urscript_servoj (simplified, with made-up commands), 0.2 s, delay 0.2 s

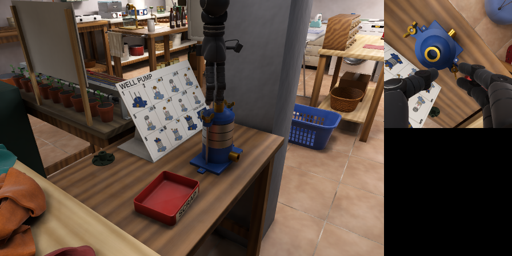R joints 16 136 -27 111 -68 39 21, 416 -753 258, 0 0 -100, 17 99 0, 34, tips 0 -29 176, 15 27 178, -15 28 178. Torso joints 465. Base. Camera 682 -1 554, -23 -86 -46, -97 26 -1
servoj([0.2840, 2.3759, -0.4642, 1.9296, -1.1896, 0.6763, 0.3586])
rq_move(198)
set_thumb([0.000, -0.029, 0.176])
set_index([0.015, 0.027, 0.178])
set_middle([-0.015, 0.028, 0.178])
set_torso([0.465])
set_base([0.000, 0.000, 0.0000])

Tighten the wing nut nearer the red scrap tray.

servoj([0.2600, 2.3205, -0.4548, 1.9704, -1.1476, 0.6097, 0.2178])
rq_move(197)
set_thumb([0.000, -0.028, 0.176])
set_middle([-0.015, 0.029, 0.179])
